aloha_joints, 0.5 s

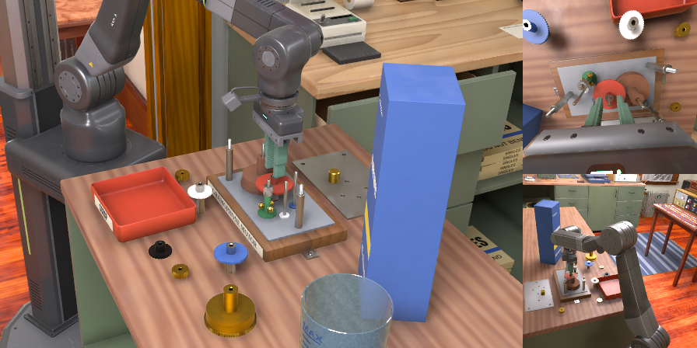R joints -2 37 67 0 76 -61, 620 -43 102, 0 0 -100, -89 45 0, 25. Torso joints 482. Base. Camera 1363 -1047 850, -52 68 -52, 78 63 3
[-0.038, 0.648, 1.164, 0.003, 1.332, -1.066, 0.23, 0.482, 0.000, 0.000, 0.000]

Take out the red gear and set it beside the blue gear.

[-0.038, 0.666, 1.191, 0.003, 1.286, -1.066, 0.23, 0.482, 0.000, 0.000, 0.000]
